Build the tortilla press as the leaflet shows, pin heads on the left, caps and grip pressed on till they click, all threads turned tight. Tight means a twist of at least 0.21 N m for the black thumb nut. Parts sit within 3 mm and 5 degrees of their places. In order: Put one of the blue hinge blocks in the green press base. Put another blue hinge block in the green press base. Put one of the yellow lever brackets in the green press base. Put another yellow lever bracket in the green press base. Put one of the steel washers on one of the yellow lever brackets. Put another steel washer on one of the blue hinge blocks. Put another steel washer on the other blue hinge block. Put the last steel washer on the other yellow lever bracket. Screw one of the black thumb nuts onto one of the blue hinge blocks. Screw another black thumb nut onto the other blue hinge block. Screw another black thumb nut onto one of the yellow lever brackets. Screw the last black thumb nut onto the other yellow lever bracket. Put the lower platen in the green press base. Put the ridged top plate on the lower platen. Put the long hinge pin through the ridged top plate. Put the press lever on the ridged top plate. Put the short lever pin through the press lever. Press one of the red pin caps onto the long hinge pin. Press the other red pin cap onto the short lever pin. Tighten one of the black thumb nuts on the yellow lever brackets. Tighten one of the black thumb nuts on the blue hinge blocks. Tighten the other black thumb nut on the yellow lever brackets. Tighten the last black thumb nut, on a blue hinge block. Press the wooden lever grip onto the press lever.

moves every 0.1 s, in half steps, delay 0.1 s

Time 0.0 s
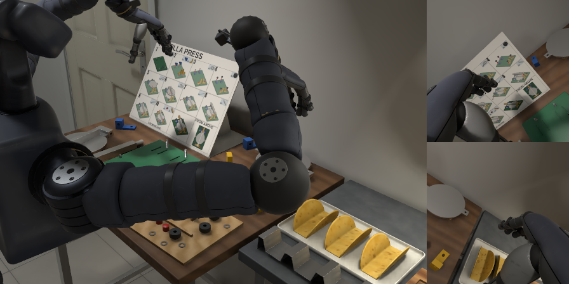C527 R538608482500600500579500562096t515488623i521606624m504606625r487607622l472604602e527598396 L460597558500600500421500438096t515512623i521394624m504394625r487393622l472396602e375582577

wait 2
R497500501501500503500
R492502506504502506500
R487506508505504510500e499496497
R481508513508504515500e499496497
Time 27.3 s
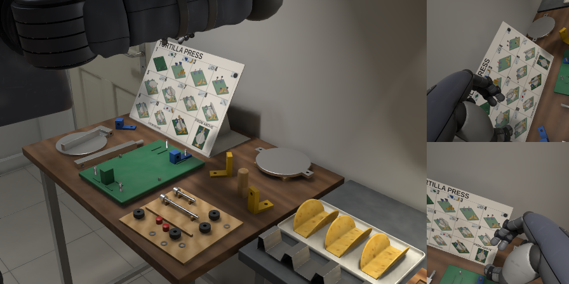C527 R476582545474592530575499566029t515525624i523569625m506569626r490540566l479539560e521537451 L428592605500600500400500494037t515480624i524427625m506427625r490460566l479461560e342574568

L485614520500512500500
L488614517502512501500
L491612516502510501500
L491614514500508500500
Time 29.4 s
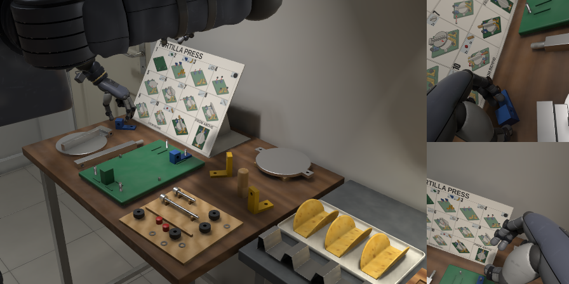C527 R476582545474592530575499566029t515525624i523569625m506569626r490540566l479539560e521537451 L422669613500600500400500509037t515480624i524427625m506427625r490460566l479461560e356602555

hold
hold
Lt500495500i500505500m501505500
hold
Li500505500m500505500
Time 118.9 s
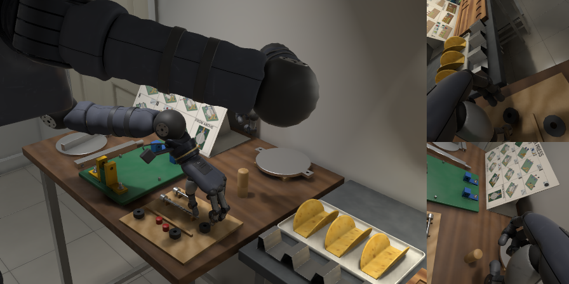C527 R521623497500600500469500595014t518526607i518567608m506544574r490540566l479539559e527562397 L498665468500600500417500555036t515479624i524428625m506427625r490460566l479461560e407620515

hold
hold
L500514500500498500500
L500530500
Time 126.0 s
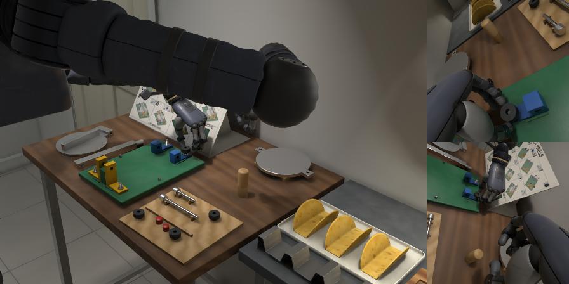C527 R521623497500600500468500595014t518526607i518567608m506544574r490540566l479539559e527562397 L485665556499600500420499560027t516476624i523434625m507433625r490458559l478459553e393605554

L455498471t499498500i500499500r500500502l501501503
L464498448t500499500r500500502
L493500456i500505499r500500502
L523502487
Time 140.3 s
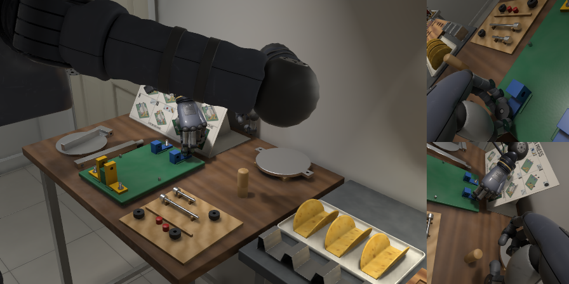C527 R521623497499600500469500595014t518526607i518567608m506544574r490540566l479539559e527562397 L483667553500600499467501594016t518470624i525436626m506442624r490457556l478458551e407598555

L497500501503486499500t500501500i501499500m499498500
L497500501500484500500t500502500i501497500m499497500
L498500499500482500500t499503500i500497500m500496500
L498500499500482500500t499506499i499495499m500491500r500502502l500501502
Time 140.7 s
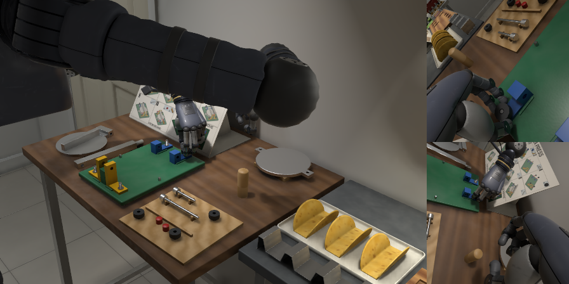C527 R521623497499600500469500595014t518526607i518567608m506544574r490540566l478539559e527562397 L483667553500600500457500590022t519473624i527433626m505439625r490457556l478458551e404600556

L498500499500480500500t498505499i498497499m501492500r500501503
L500500500500478500500t497502500r500502506l501502505
L500500500500462500500i498500500l501503504
L497500501500440500500i499501500l501502505
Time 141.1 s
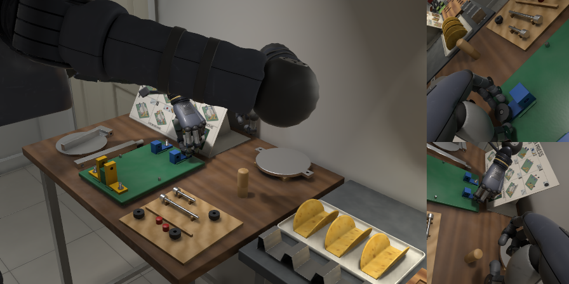C527 R521623497499600500469500595014t518526607i518567608m506544574r490540566l479539559e527562397 L483667553500600500442500582032t516477624i525429625m506431625r490459560l478460554e399601556

L497500501500426500500r500500502l501501504
L498500499500420500500r500500502l500500503
L499500497500420500500r500500502
L499498497501420498500r500500502l500500501
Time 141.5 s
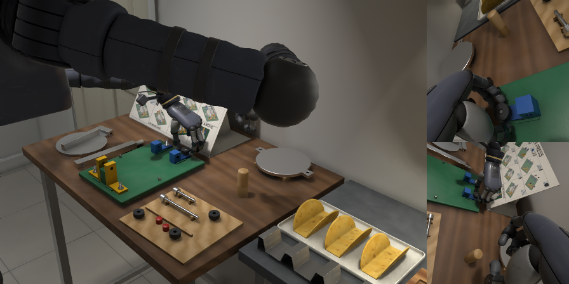C527 R521623497499600500469500595014t518526607i518567608m506544574r490540566l479539559e527562397 L482667553499600500408500540031t515477624i524430625m506430625r490459564l479461559e386606554

L500498500501440498500r500500502
L500500500500472500500
Lr500501501
hold
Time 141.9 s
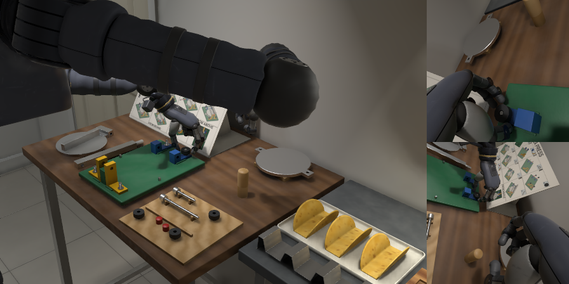C527 R521623497499600500469500595014t518526607i518567608m506544574r490540566l479539559e527562397 L482667553500600500400500506031t515477624i524430625m506430625r490459566l478461560e380610549

hold
hold
hold
L499500497
hold
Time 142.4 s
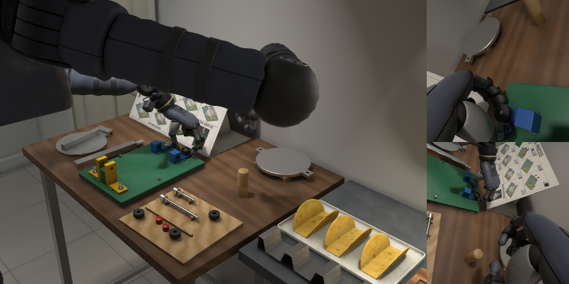C527 R521623497500600500469500595014t518526607i518567608m506544574r490540566l479539559e527562397 L482667553500600500400500507031t515477624i524430625m506430625r490460566l478461560e380610549

hold
L500500500t500499500
Lt500495500i500505500m501504500
hold
Lt499495500i500505500
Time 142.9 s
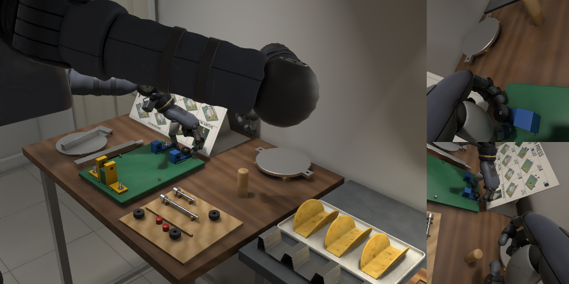C527 R521623497500600500469500595014t518526607i518567608m506544574r490540566l479539559e527562397 L482667553500600500400500507029t516475624i524431625m506431625r490460566l478461560e380610549

Lt499500500i500505500m500504500
Li500505500m500504501
Li499500500m500504501
Lm500505500
Lt500498500i500502500m500501500
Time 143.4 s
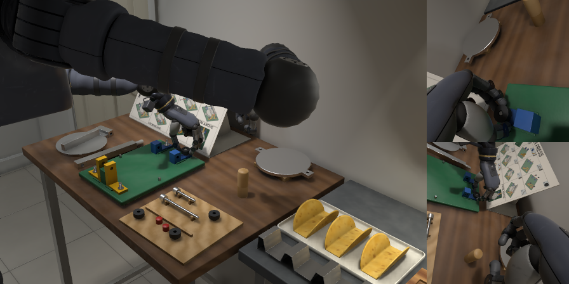C527 R521623497499600500469500595014t518526607i518567608m506544574r490540566l479539559e527562397 L482667553500600500400500507023t515474625i524436626m507437626r490460566l478461560e380610549

Lt501487497i499508498m499505497r500500499l500499499
Lt502477493i499513496m499510495r500500497l501500497
Lt502476492i498513496m499511495
Lt502478493r500500497l501499497
L498498499500520500500t503478493r500500497l501499497
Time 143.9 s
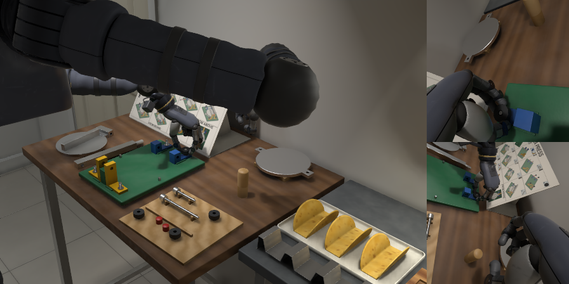C527 R521623497499600500469500595014t518526607i518567608m506544574r490540566l479539559e527562397 L482667553500600500400500507018t514472624i524437626m506439625r490460563l479461557e380610549

L498498499500550500500i498513496
L498500499500574500500t502477492i498514495m500511495r500500497l500500498
L499500497500588500500t500474491i498517494m500511495r500499497l500500498
L497500497500594500500t498470488i497520492m500511494l500500498
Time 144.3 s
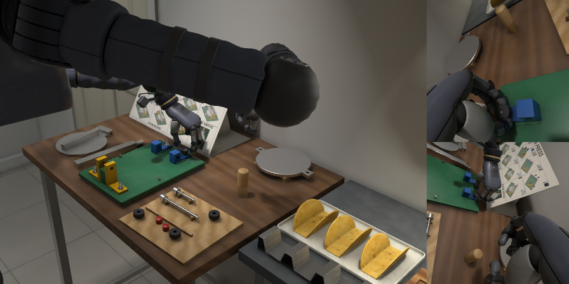C527 R521623497499600500469500595014t518526607i518567608m506544574r490540566l479539559e527562397 L482667554500600500410500544017t520471624i524435626m506441624r490460560l479460554e384605555

L497498495498594499500t495471488m500511495r500499498l500499498
L497498495497586501500t490473489i496521492m500509496r500499498
L496496494499572502500t487474489i497522492l500499499
L494496494500550500500t484474489m500506497r500499499l500499499
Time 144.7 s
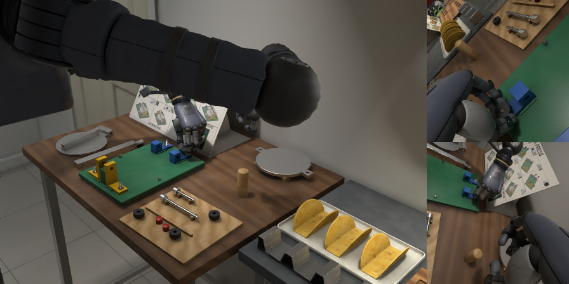C527 R522623497499600500469500595014t518526607i518567608m506544574r490540566l479539559e527562397 L483667554500600500453501588013t528468623i523435626m505445623r490459557l479459552e400600557

L493496496500526500500
L493496496t482473488m501505497r499499499
Lt481474488r499499499
hold
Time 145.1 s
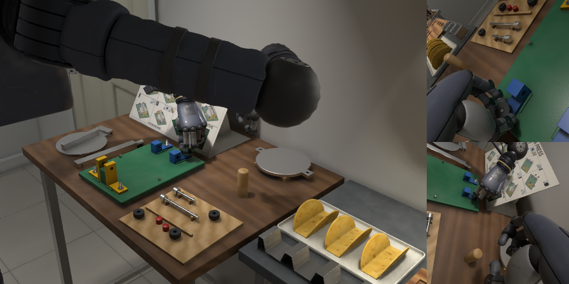C527 R522623497499600500469500595014t518526607i518567608m506544574r490540566l479539559e527562397 L483667554500600500467500594013t527468623i524435626m505445623r490458556l478458551e406598556

Le501508492
Le502520480
Le504526470
Le507526466
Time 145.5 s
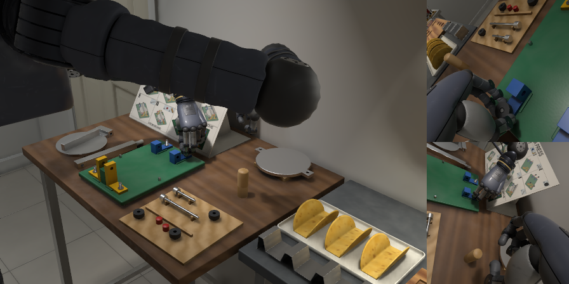C527 R522623497499600500469500595014t518526607i518567608m506544574r490540566l479539559e527562397 L483667554501600500467501594013t527468623i525435626m505445624r490457556l478458551e406600554

Le509526465
Lt481473489m501504498e512524464
Le514522463
Le517518461
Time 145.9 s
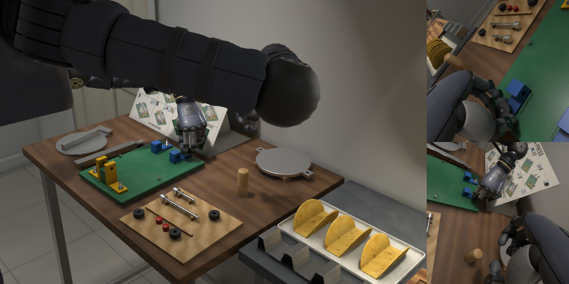C527 R522623497499600500469500595014t518526607i518567608m506544574r490540566l479539559e527562397 L483667554501600499467501594013t526469623i525435626m505445624r490457556l478458551e408605547

Le519516462
Le521514463
Le521512463
L493498496
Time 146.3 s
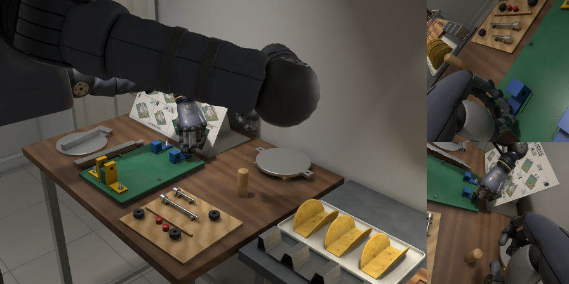C527 R522623497499600500469500595014t518526607i518567608m506544574r490540566l478539559e527562397 L483667554501600500467501594014t526469624i525435626m505445624r490457556l478458551e412608539

Le509502486
hold
hold
L498498499500500500500
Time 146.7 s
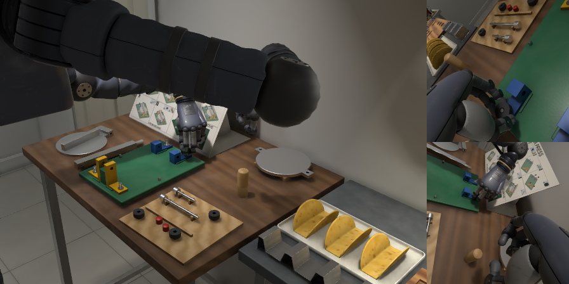C527 R522623497499600500469500595014t518526607i518567608m506544574r490540566l479539559e527562397 L483667554501600500467500594014t526469624i525435626m505445624r490457556l478458551e414609535

hold
hold
hold
L500500500500500500500
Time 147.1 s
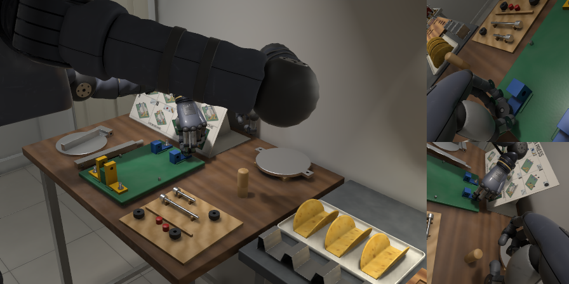C527 R521623497499600500469500595014t518526607i518567608m506544574r490540566l479539559e527562397 L483667554501600500466501594014t526469624i525435626m505445624r490457556l478458551e414609535

hold
hold
hold
hold
L497498497500498500500t495486495i498512496m500503498
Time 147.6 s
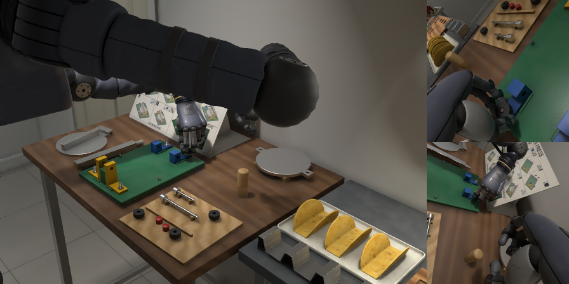C527 R521623497500600500469500595014t518526607i518567608m506544574r490540566l479539559e527562397 L483667554501600500465501593014t526469624i525435626m505444624r490457556l478458551e414609535

L493498496499494502500t499499500i500501500m500501500e483508501
L493498496499490502500t500501500i500499500m500499500e480508502
L493498496499486502500t499502500i500497500m500497500e479510501
L493498496500482500500t499503500i500496500m500495500e477510499
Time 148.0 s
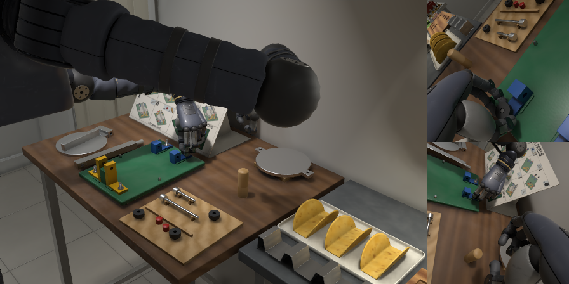C527 R522623497499600500469500595014t518526607i518567608m506544574r490540566l479539559e527562397 L483667554500600500460500592016t527471624i525434627m505444624r490457556l478458551e412611535

L493498496500482500500t496506500i499494499m500488500r500501502l500501501e475512498
L493498496500480500500t492509500i499494499m501483501r500501504l501502503e475510500
L496496499500478500500t492506500i499497499m502484500l500501503e471510505
L501476492t493502500m501494501r500501506l501501505e470504515
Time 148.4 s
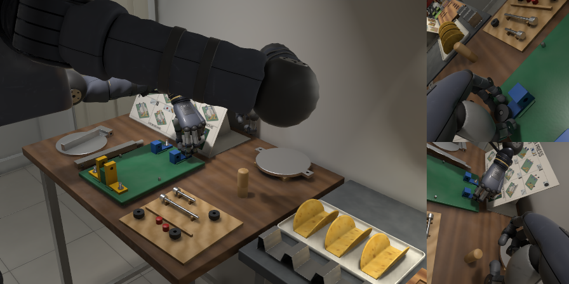C527 R521623497499600500469500595014t518526607i518567608m506544574r490540566l479539559e527562397 L482667553500600500447500585031t523476624i524428626m505433624r490458558l478459552e407613535

L499456477500498500500e472500520
L500456441500508500500t497499500m500503500r500501505l500500503e470502515
L498468403500516500500m500502500r500500502l500500502e476510496
L498478384500518500500r500500502e484514484
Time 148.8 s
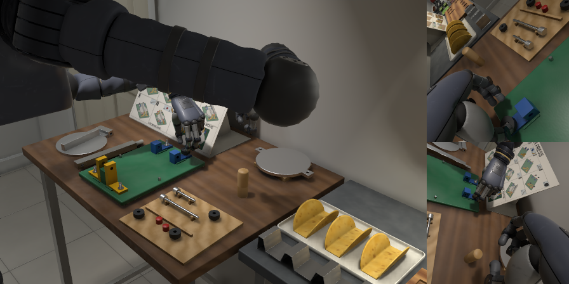C527 R521623497499600500469500595014t518526607i518567608m506544574r490540566l479539559e527561397 L482659547500600500445500583037t516479624i524427625m506427625r490460564l478460557e400613538

L499486382498518499500e490510484
L500492384497518501500l501500501e496508486
L498496384497518501500e502506488
L498498384498518499500e508500496
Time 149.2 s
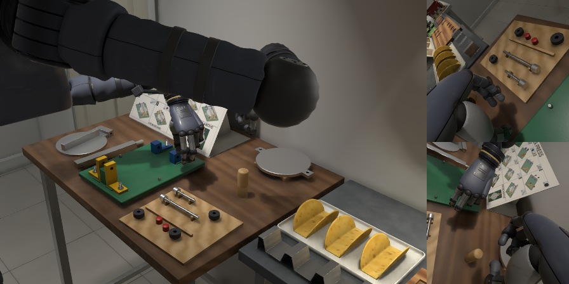C527 R521623497500600500469500595014t518526607i518567608m506544574r490540566l479539559e527562397 L482656522500600500456500590036t515478624i524427625m506428625r490460566l478460559e398616535

L498502384500518500500l500501501e512500489
L498504384500518500500
L498506384498518499500
L500510384498518499500
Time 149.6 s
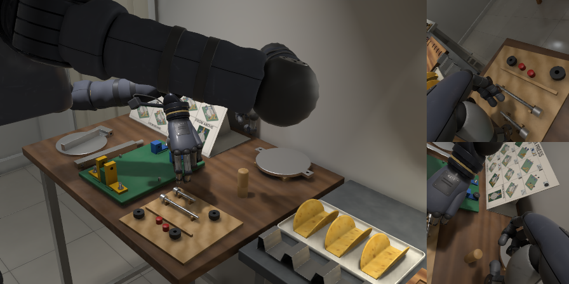C527 R521623497500600500469500595014t518526607i518567608m506544574r490540566l479539559e527561397 L481656497500600500469500595036t515478624i524427625m506428625r490460566l479461560e401617531

L499514386500518500500
L499518394500516500500
L498522409500514500500
L498526434498512499500
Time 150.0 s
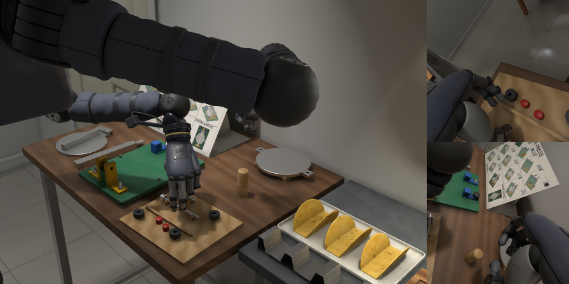C527 R521623497500600500469500595014t518526607i518567608m506544574r490540566l478539559e527562397 L481659472500600500482500598036t515478624i524427625m506428625r490460566l478461560e406618520

L498528460498508499500
L499520483e505500497
hold
hold
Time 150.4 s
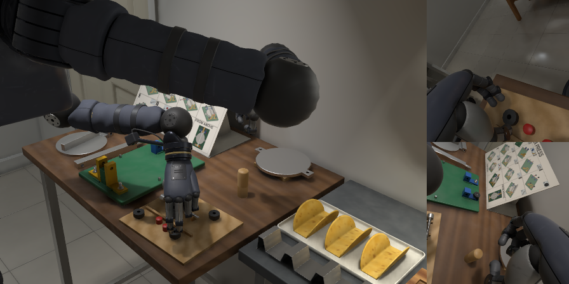C527 R521623497500600500469500595014t518526607i518567608m506544574r490540566l479539559e527562397 L481665462500600500488500599036t515478624i524427625m506428625r490460566l478461560e409619515

hold
hold
hold
L498514499e503496511
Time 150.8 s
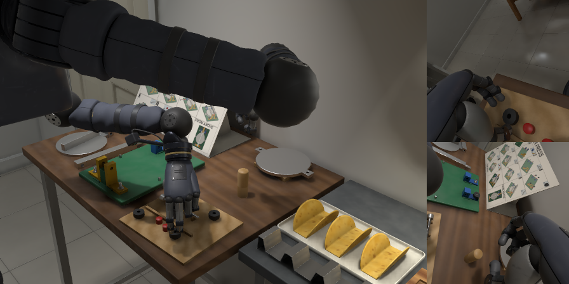C527 R521623497499600500469500595014t518526607i518567608m506544574r490540566l479539559e527562397 L481665462500600500488500599036t515478624i524427625m506428625r490460566l478461560e409619516

L497528501e505494518
L499534504e503496511
L499532502501500498500
L500520500
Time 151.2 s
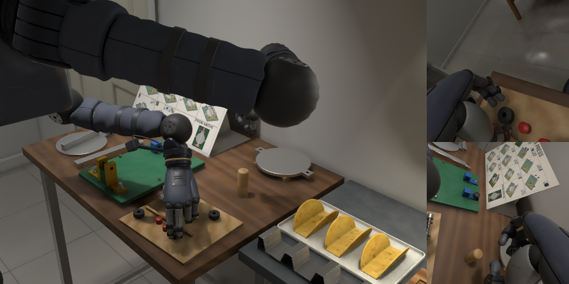C527 R521623497500600500469500595014t518526607i518567608m506544574r490540566l479539559e527562397 L481669462500600500488500599036t515478624i524427625m506428625r490460566l478461560e410618518

hold
hold
hold
hold
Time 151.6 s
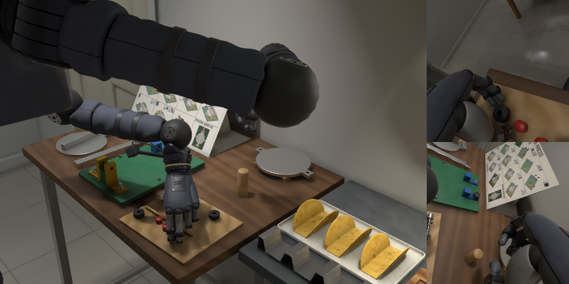C527 R521623497500600500469500595014t518526607i518567608m506544574r490540566l479539559e527562397 L481672462500600500488500599036t515478624i524427625m506428625r490460566l478461560e409618518

hold
hold
L499500502t500501500
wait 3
Lt500496500i500505500m500505500
hold
Li500505500m500505500
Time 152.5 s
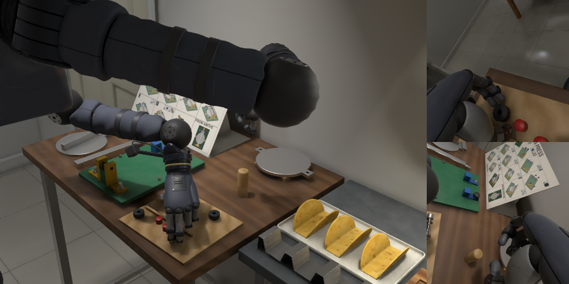C527 R521623497499600500469500595014t518526607i518567608m506544574r490540566l479539559e527562397 L481672463500600500488500599034t515478624i524428625m506429625r490460566l478461560e409618518

Lt499497500i500505500m500505500
Lt499497500i500505500m500505500
Li500505500m500505500
Lt500501500i500505500m501500500
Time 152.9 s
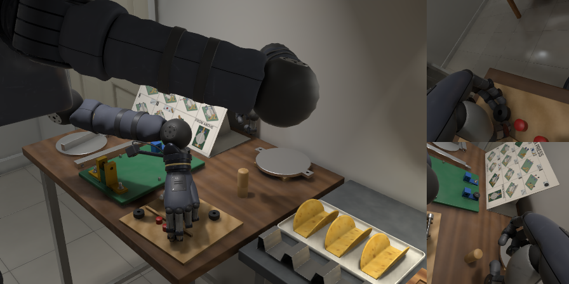C527 R521623497499600500469500595014t518526607i518567608m506544574r490540566l479539559e527562397 L481672463500600500488500599023t515473624i524435625m506435625r490460566l478461560e409618518

Lt500499500i500501500m500501500
Lt501493499i499502499m500503499r500500499l501499499
Lt501488498i499503499m500505498r500500497l501500497
L498486508t501491498i499503499m500504498
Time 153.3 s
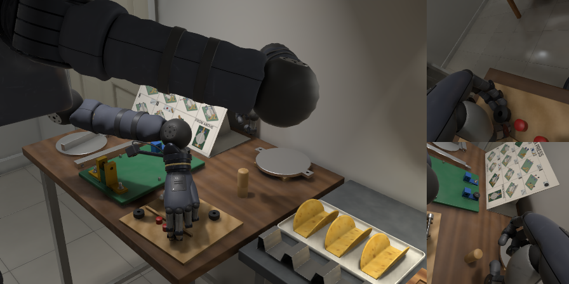C527 R521623497500600500469500595014t518526607i518567608m506544574r490540566l479539559e527562397 L481672463500600500488500599022t515474624i524437626m506436626r490460566l479461560e409618518

L497464522500498500500t501491498i499504499m500505498r500500497l501500497
L495450549500490500500r500500497l501500497
L489450580500482500500
L484460606499476502500i500505499r500500497l500500498
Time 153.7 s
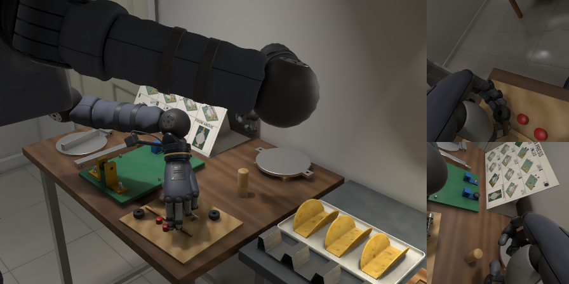C527 R521623497499600500469500595014t518526607i518567608m506544574r490540566l479539559e527562397 L481666468501600500485500599021t515472624i523437626m506436625r490460562l479461556e407618522

L483470616499474502500t501490497m500506498r500499497l500500498
L483476616500476500500t501489497i499506498l500500498
L483482616500476500500t501488497m499507498r500499497l500499498
L483486616500474500500t500490498i499505498m499506498
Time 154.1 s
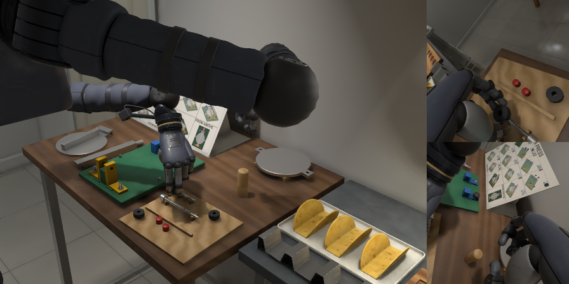C527 R521623497499600500469500595014t518526607i518567608m506544574r490540566l479539559e527562397 L477658492500600500467500594020t515472624i524437626m507437625r490459559l479461553e397616535

L483488616502474501500t500492498i500504499m499505498r500499498
L485490617502476501500l500499499
L485494617500476500500r500498499
L484496619500474500500m500504499l500499499
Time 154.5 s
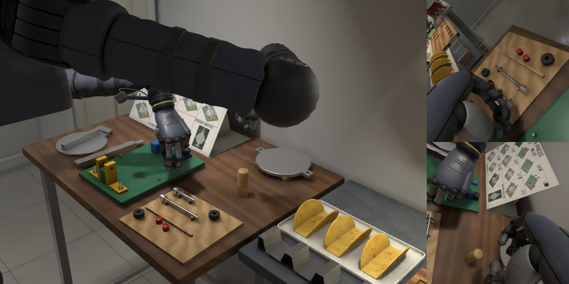C527 R521623497499600500469500595014t518526607i518567608m506544574r490540566l479539559e527562397 L474655517500600500450500587020t515473624i524438625m506437625r490458557l478460552e386612546

L482498618500474500500
L483500616500474500500
L485504617500474500500
L484508613502474501500
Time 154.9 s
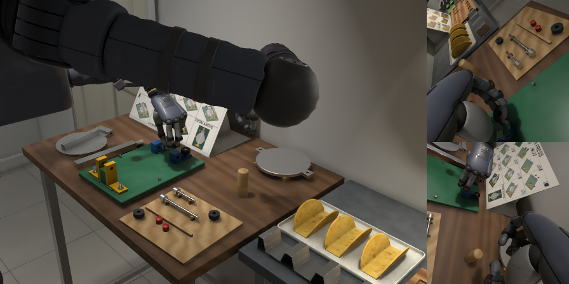C527 R521623497499600500469500595014t518526607i518567608m506544574r490540566l479539559e527562397 L470655542500600500434501575020t515473624i524438625m506437626r490457556l478459551e379608553

L486512603502476501500
L488518582500480500500
L492524556500486500500
L496520530502492501500
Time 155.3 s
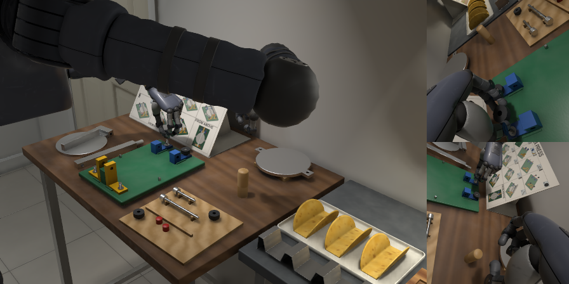C527 R521623497500600500469500595014t518526607i518567608m506544574r490540566l479539559e527562397 L467658564500600500422500563020t515473624i524438625m506437626r490457556l478459551e376604556

L499508510
hold
L500500500
hold
